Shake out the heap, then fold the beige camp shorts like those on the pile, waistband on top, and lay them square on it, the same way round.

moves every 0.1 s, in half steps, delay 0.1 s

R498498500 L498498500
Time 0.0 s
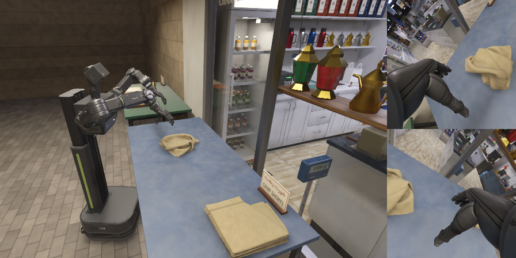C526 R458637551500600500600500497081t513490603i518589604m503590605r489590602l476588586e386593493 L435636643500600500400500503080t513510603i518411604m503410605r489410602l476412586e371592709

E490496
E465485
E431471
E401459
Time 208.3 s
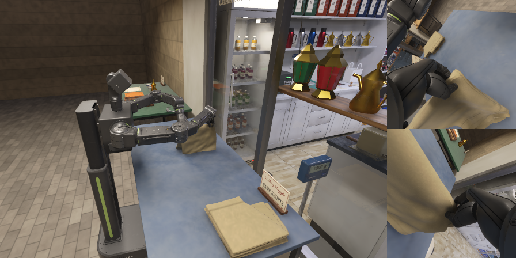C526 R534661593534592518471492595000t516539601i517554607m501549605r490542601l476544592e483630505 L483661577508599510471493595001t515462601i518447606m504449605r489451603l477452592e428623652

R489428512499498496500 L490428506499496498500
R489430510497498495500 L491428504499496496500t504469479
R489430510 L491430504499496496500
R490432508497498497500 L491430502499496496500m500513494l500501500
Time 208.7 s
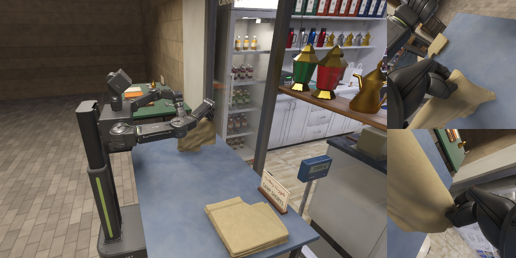C526 R533651595535592518470493595000t516539601i517554607m501549605r490542601l476544592e482624508 L482651578509599509469494595001t515462601i518447606m504449605r489451603l477452592e426619652

R492432506497498497500 L491432502499496498500
R493432504497498495500 L492432500499496498500t504469478e495466497
R493436502 L492436500499496498500e493462496
R494452500 L494452498e493466496
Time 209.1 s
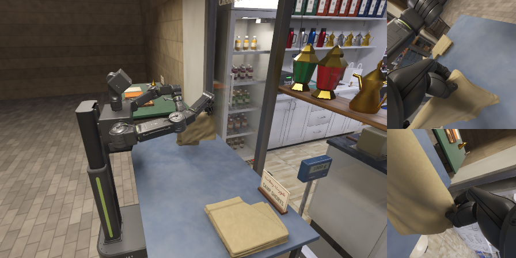C526 R532639597536592516469496595000t516539601i517554607m501549605r490542601l476544592e480618513 L481639579510599508467496594001t515462601i518447606m504449605r489451603l476452592e425615652

hold
L497488497501500498500
hold
hold
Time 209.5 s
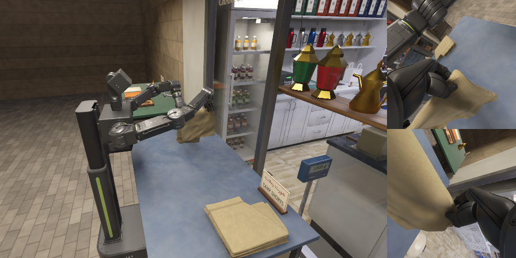C526 R531633597537591516468497595000t516539601i517554607m501549605r490542601l476544592e479614515 L481634579511599508465496594001t515461601i518447606m504449605r489451603l476452592e424611652

hold
hold
hold
hold
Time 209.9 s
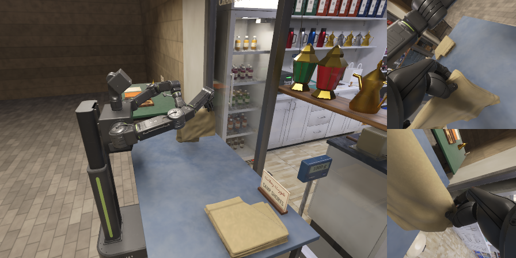C526 R531633597537591516468497595000t516539601i518554607m501549605r490542601l476544592e479614515 L481633579512599508466496594001t515461601i518447606m504449605r489451603l476452592e424611652

hold
hold
hold
hold
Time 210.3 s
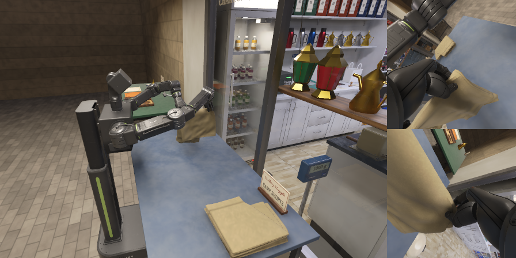C526 R531633597537591516468497595000t516539601i518554607m501549605r490542601l476544592e479614515 L481633579512599508466496594001t515461601i518447606m504449605r489451603l476452592e424611652

hold
hold
hold
hold
